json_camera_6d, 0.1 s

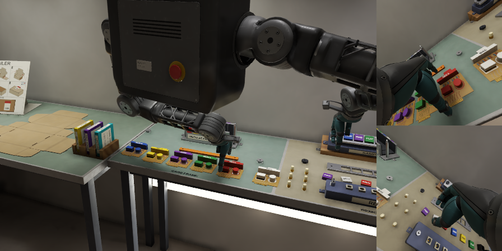R 494 57 1122, 0 92 38, 28 -36 89, 36, tips 15 21 124, 24 72 125, 6 73 125, -10 40 66. L 138 130 1267, 4 88 47, -36 45 -82, 72, tips 15 12 123, 15 -106 124, 6 -43 75, -10 -40 66. Base. Camera 650, 0 -93 -38
{"right": {"position": [0.494, 0.057, 1.122], "rotation": [-0.959, -0.113, 0.261, 0.285, -0.364, 0.887], "gripper": 0.036, "thumb": [0.015, 0.021, 0.124], "index": [0.024, 0.072, 0.125], "middle": [0.006, 0.073, 0.125], "ring": [-0.010, 0.040, 0.066]}, "left": {"position": [0.138, 0.130, 1.267], "rotation": [0.930, 0.141, -0.338, -0.365, 0.447, -0.817], "gripper": 0.072, "thumb": [0.015, 0.012, 0.123], "index": [0.015, -0.106, 0.124], "middle": [0.006, -0.043, 0.075], "ring": [-0.010, -0.040, 0.066]}, "base": [0.000, 0.000, 0.000]}

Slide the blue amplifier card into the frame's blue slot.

{"right": {"position": [0.494, 0.057, 1.122], "rotation": [-0.959, -0.113, 0.261, 0.285, -0.364, 0.887], "gripper": 0.036, "thumb": [0.015, 0.021, 0.124], "index": [0.024, 0.073, 0.125], "middle": [0.006, 0.073, 0.125], "ring": [-0.010, 0.040, 0.066]}, "left": {"position": [0.130, 0.123, 1.270], "rotation": [0.924, 0.141, -0.356, -0.381, 0.436, -0.816], "gripper": 0.056, "thumb": [0.015, -0.005, 0.125], "index": [0.014, -0.095, 0.126], "middle": [0.006, -0.043, 0.075], "ring": [-0.010, -0.041, 0.065]}, "base": [0.000, 0.000, 0.000]}
